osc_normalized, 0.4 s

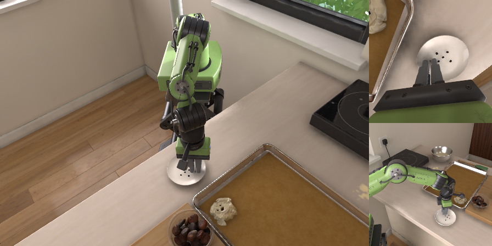R 79 -520 21, 0 0 -100, -100 0 0, 10. Camera 177 -1023 761, -15 67 -72, 99 13 -9

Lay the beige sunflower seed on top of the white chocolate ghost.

[-0.003, 0.003, -0.026, 0.000, 0.000, 0.000, 0.78]
